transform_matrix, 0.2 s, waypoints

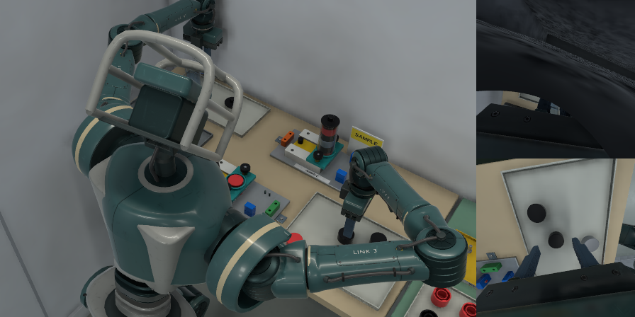R 414 -200 81, -1 0 -100, -96 -26 1, 63. L 561 499 102, 0 2 -100, 31 -95 -2, 15. Base. Camera -390 -606 1192, 49 49 -72, 71 -70 1
right matrix: 0.262 -0.965 -0.012 0.414 -0.965 -0.262 -0.003 -0.200 0.000 0.012 -1.000 0.081; gripper: 0.063
left matrix: 0.951 0.308 -0.002 0.561 0.308 -0.951 0.018 0.499 0.004 -0.018 -1.000 0.102; gripper: 0.015
base: 0.000 0.000 0.000

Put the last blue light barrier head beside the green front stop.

left matrix: 0.971 0.238 -0.009 0.556 0.238 -0.971 0.016 0.484 -0.005 -0.017 -1.000 0.154; gripper: 0.009
